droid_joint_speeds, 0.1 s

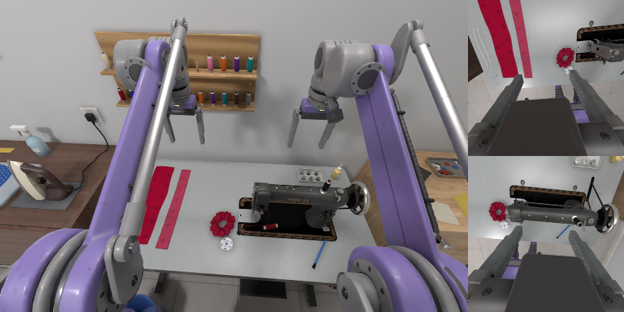R joints 0 16 61 0 82 0, 483 -177 403, 0 0 -100, 0 -100 0, 80. L joints 0 16 61 0 82 0, 480 177 403, 0 0 -100, 0 -100 0, 80. Torso joints 277. Camera 39 5 795, 69 5 -72, 7 -100 0

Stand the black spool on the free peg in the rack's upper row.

[0.13, -0.05, -0.01, 0.02, 0.00, -0.14, 0.00, -0.10, -0.22, 0.16, -0.03, -0.18, 0.10, 0.50, 0.000]
